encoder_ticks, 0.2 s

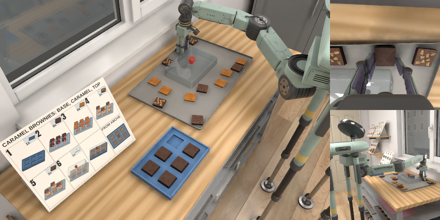R joints 55 98 -87 64 -85 96 -160, 820 -247 32, 1 0 -100, -18 -98 0, 54. Torso joints 608. Base. Camera 340 1008 989, 29 -61 -74, -90 -43 0
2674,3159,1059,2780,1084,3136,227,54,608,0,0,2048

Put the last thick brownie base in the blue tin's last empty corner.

2674,3159,1059,2780,1085,3136,226,46,608,0,0,2048
